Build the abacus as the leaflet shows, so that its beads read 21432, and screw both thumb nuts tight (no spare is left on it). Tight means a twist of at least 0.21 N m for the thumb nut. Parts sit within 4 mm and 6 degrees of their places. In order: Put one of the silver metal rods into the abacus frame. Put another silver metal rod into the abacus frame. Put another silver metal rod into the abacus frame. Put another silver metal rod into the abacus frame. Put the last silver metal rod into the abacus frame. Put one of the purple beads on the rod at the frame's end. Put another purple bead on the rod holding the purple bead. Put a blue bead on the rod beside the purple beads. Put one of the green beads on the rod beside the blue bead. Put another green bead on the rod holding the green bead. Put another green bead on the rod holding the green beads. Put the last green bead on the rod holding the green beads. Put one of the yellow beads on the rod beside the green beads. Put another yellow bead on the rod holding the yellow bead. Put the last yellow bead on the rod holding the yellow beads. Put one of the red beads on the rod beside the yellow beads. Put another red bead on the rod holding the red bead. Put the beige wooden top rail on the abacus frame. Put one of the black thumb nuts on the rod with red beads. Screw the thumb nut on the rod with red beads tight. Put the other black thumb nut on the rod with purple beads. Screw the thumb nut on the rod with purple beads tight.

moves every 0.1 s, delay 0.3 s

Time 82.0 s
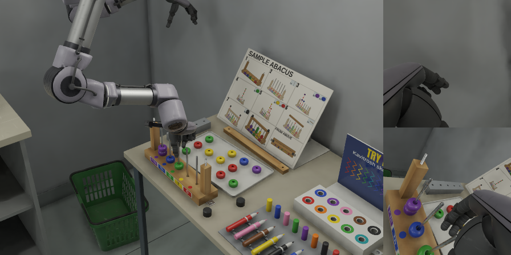C533 R489731581500600500524500597042t514518624i523575626m505575625r488541560l473538555e417647530 L489692743500600500406500465096t515512623i526395624m505394625r484394622l460398603e393663705

R512527536500494501500r500500502
R499540534500494501500t501500500
R496542533500495500500
R493542532500495500500
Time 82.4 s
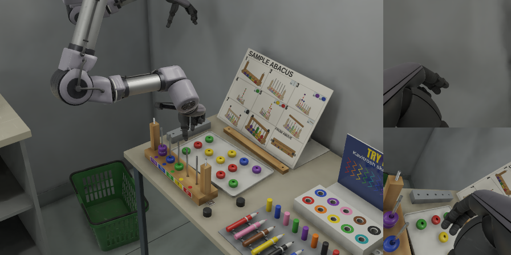C533 R497725589501600500519500598043t514518624i523576626m505576625r489540565l473538559e422654539 L489692743500600500406500465096t515512623i526395624m505394625r484394622l460398603e393663705

R493540531500495500500
R495533525500496500500
R496524518500497500500
R498512509
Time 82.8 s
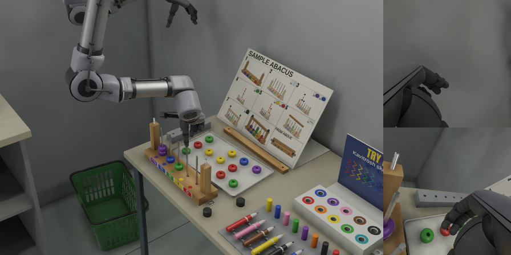C533 R496742603500600500511500599043t515518624i523576626m505576625r489540566l473538559e424663562 L489692743500600500406500465096t515512623i526395624m505394625r484394622l460398603e394663705

R499504503
hold
hold
hold
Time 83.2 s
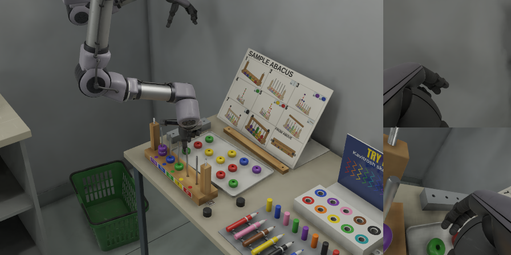C533 R494753611499600500507500600043t515518624i523576626m505576625r489540566l473538559e428665572 L489692743500600500406500465096t515512623i526395624m505394625r484394622l460398603e394663705

hold
R500499499
hold
R500500499
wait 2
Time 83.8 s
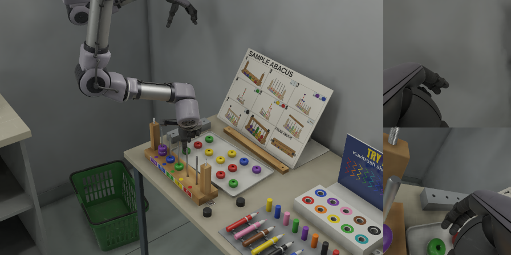C533 R494753611500600500507500600043t515518624i523576626m505576625r489540566l473538559e428665572 L489692743500600500406500465096t515512623i526395624m505394625r484394622l460398603e393663705

hold
R501508500t500504500i500496500m500496500
R501516500t500507500i499494500m500493500
R501516500i499494500m500495500
R501511500t500504500i499494500m500495500
R500505500t500504500i500495500m500495500
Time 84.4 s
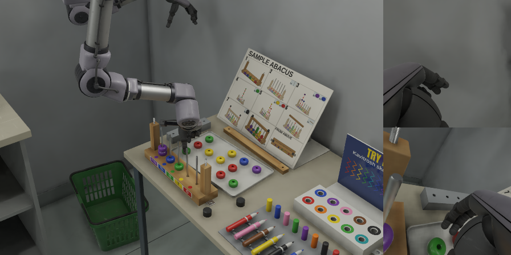C533 R494754611499600500507500600042t515518624i523575626m505575625r489540566l473538559e428665572 L489692743500600500406500465096t515512623i526395624m505394625r484394622l460398603e393663705

Rt500504500m500496500
Rt500503499i500498499m500499499
Rt500507498i500496499m500498499r500500498l500500498
R500499500t501511497i500494498m500496498r500500497
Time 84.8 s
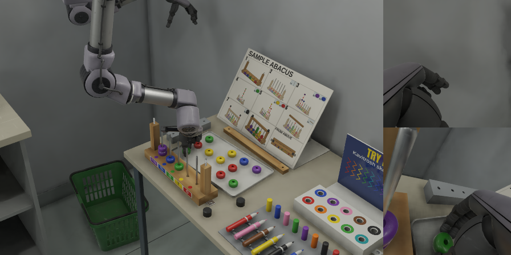C533 R494759611499600500507500600029t515524625i522568626m505568625r489540566l473538559e431666572 L489692743500600500406500465096t515512623i526395624m505394625r484394622l460398603e393663705

R500489499r500500497l500500497
R500477497t501511497i499493498m500495498r500500497
R499466491500501499500t501511498r500500497l500500498
R498459485500503500500r500500497l500500498
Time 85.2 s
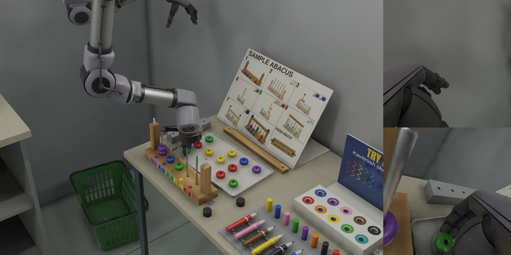C533 R494759611500600500507500600027t515526624i522567625m505567625r489540564l473538558e431666573 L489692743500600500406500465096t515512623i526395624m505394625r484394622l460398603e393663705

R497457478500505500500r500500497l500500498
R497457473500505500500
R497459471500505500500r500501497l500501498
R497459469500506500500
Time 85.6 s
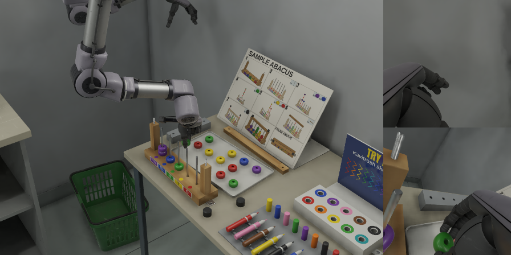C533 R494746608500600500509500600026t515526624i522567625m505567625r489540561l473538555e424664568 L489692743500600500406500465096t515512623i526395624m505394625r484394622l460398603e393663705

R497465466500506500500
R496472464500506500500r500501499l500501499
R497483468500505501500
R497493475
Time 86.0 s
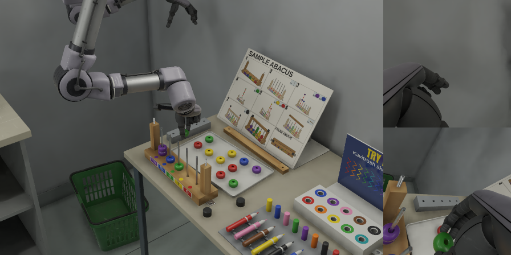C533 R493728596501600500517500599026t515526624i522567625m505567625r488541557l473539553e417657551 L489692743500600500406500465096t515512623i526395624m505394625r484394622l460398603e393663705

R499498486501502500500
hold
R500500500500500500500
hold
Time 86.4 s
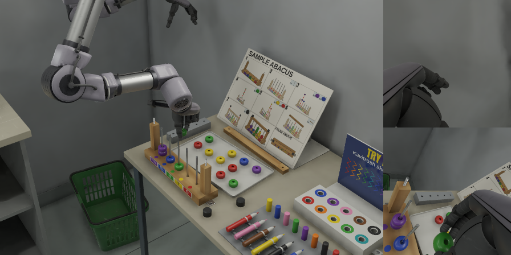C533 R491720582500600499523501597026t515526624i522567625m505567625r488542556l472540552e419645527 L489692743500600500406500465096t515512623i526395624m505394625r484394622l460398603e393663705

R500500500
R499501500
R495503497
R492506494t502511498r500501500l500501499
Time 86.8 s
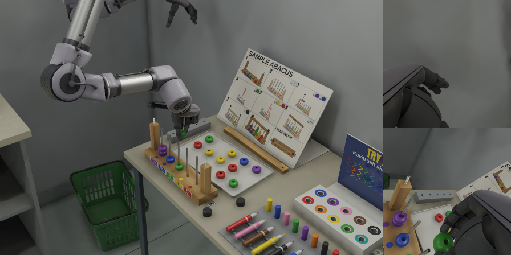C533 R491720582500600500524500597026t515526624i522567625m505567625r488542556l472540552e419644526 L489692743500600500406500465096t515512623i526395624m505394625r484394622l460398603e393663705

R493508495
R496509498
R499510500
R499512500
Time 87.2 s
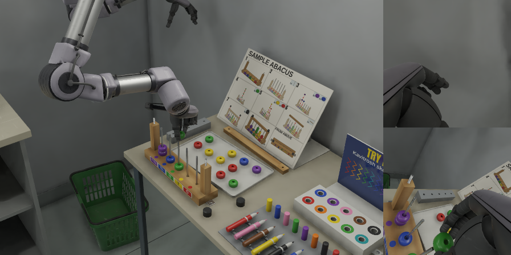C533 R489721581500600500524500597026t515526624i522567625m505567625r488542556l472540551e418643526 L489692743500600500406500465096t515512623i526395624m505394625r484394622l460398603e393663705

R500515500
R501518500
R501512500
hold
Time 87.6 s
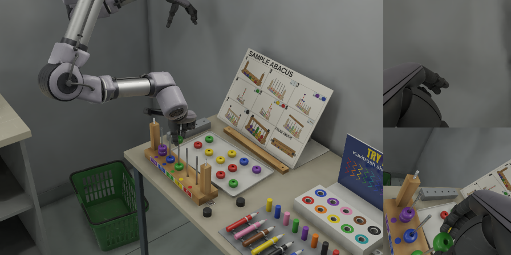C533 R488726580500600500524500597026t515526624i522567625m505567625r488543556l472540551e417645528 L489692743500600500406500465096t515512623i526395624m505394625r484394622l460398603e393663705

R500500500
hold
R500502500t501509498i500495499m500497499
R500511500t500503500i500498500m500499500
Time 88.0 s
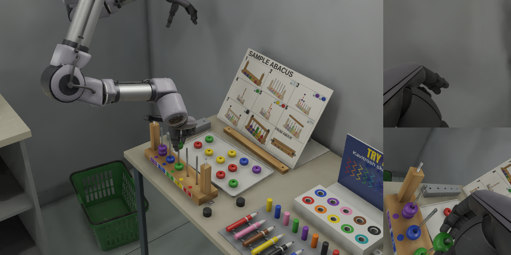C533 R489731580500600500524500597026t515526625i522567625m505567625r488543556l472540551e417647531 L489692743500600500406500465096t515512623i526395624m505394625r484394622l460398603e393663705

R500521500t500499500i500501500m500501500
R500526501
R500524500t500499500i500501500m500501500
R500518500i500501500m500501500
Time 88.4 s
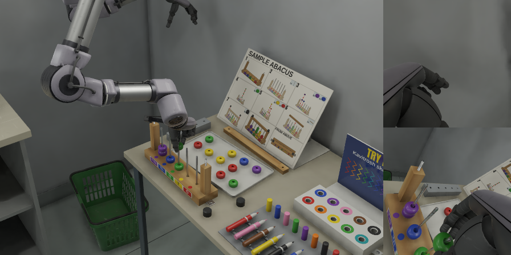C533 R489732580500600500524500597027t515526625i522567625m505567625r488543556l472540551e418648532 L489692743500600500406500465096t515512623i526395624m505394625r484394622l460398603e393663705

Rt500497500i500503500m500503500
R500492500t500494500i501506500m500507500r500499503l500499502
R500477499i501506500r500499505l501498505
R500462499r500499505l501497506
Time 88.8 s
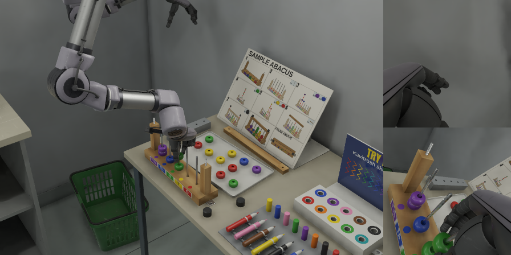C533 R489743580500600500524500597030t515524625i522569625m505569625r488543556l472540551e419652538 L489692743500600500406500465096t515512623i526395624m505394625r484394622l460398603e393663705

R504455498r500499505l500498505
R518461494500499500500r500499504l500500504
R533475489r500499504
R544495487500498500500r500499502
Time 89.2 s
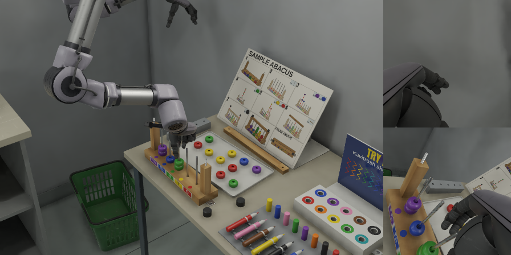C533 R489734580500600500524500597042t515518625i523575625m505575625r488542561l473538555e418649533 L489692743500600500406500465096t515512623i526395624m505394625r484394622l460398603e393663705

R545514486500498500500
R541527487501498500500
R539534487500498500500
R538537488500498500500
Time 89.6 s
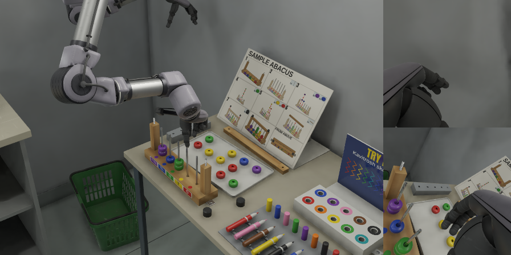C533 R500723576500600499522501598043t515518625i523576625m505575625r489540566l473538559e429645522 L489692742500600500406500465096t515512623i526395624m505394625r484394622l460398603e393663705

R537537489500498500500
R536535488500498500500
R534533489499498499500
R527527491499498499500
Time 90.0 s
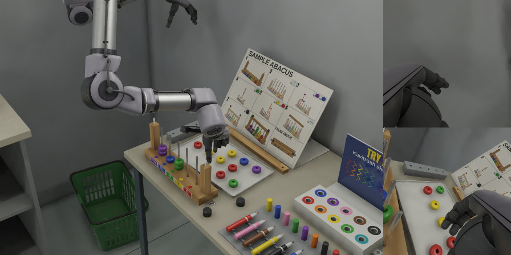C533 R519739570500600500519500598043t515518625i523576625m505575625r489540566l473538559e449655532 L489692743500600500406500465096t515512623i526395624m505394625r484394622l460398603e393663705

R520520494
R510511496
hold
hold
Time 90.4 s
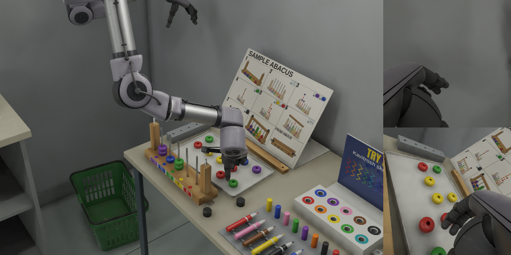C533 R532751566500600501516499599043t515518625i523576625m505575625r489540566l473538559e465659542 L489692743500600500406500465096t515512623i526395624m505394625r484394622l460398603e393663705

hold
R500508499t500503499i500498500m500499500
R500516499t500506500i500495500m500495501
R500516500m500492500
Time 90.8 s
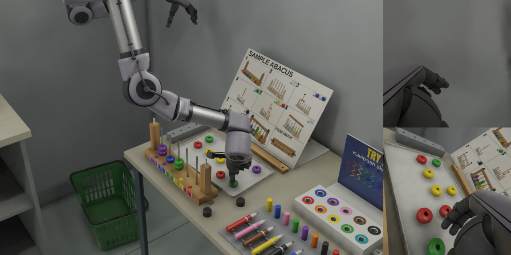C533 R533753566500600500516500599043t515518625i523576625m505575625r489540566l473538559e466659543 L489692743500600500406500465096t515512623i526395624m505394625r484394622l460398603e393663705

R500511501t500504500i500495500m500495500
Rt500505500i500495500m500495500
R500502500t500502500i500499500m500499500
Rt500506499i500498499m500497499r500500499l500500499
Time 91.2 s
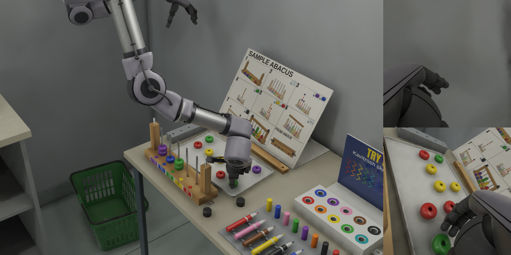C533 R533758566501600500516500599034t515523625i523571625m505571626r489540566l473538559e469659546 L489692743500600500406500465096t515512623i526395624m505394625r484394622l460398603e393663705

Rt501510497i500496499m500495498r500500497l500500497
R500498500i500495499
R499488500t501509498i500494499m500495499r500500497l500500498
R497477501r500500497l500500498
